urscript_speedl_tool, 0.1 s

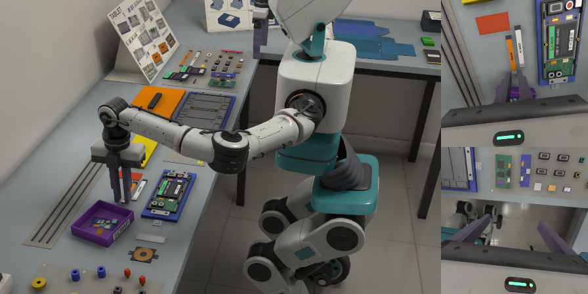R 162 762 1887, 0 100 0, 26 0 96, 128. L -247 883 1128, 0 100 0, 98 0 -20, 17. Base. Camera 1726, 1 54 84, 100 -2 0

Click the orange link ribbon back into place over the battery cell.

speedl(in_tool([0.000, 0.000, 0.000, 0.00, 0.00, 0.00]), a=5) # right
rq_move(0) # right
speedl(in_tool([-0.001, 0.001, 0.038, 0.00, 0.00, 0.00]), a=5) # left
rq_move(221) # left
set_base([0.000, 0.000, 0.00])
